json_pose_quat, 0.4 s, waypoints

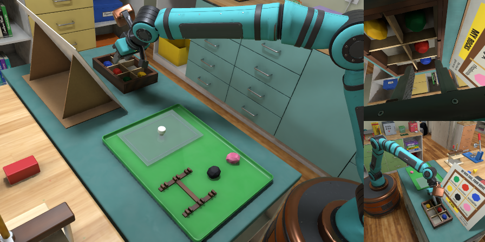R 893 -543 90, 35 -51 -78, 82 57 0, 38. Base. Camera 910 406 600, -22 -74 -63, -98 18 12
{"arm": {"position": [0.893, -0.543, 0.090], "rotation": [0.291, 0.439, 0.836, -0.153], "gripper": 0.038}, "base": [0.000, 0.000, 0.000]}

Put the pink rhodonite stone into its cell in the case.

{"arm": {"position": [0.823, -0.445, 0.101], "rotation": [0.337, 0.354, 0.862, -0.137], "gripper": 0.050}}
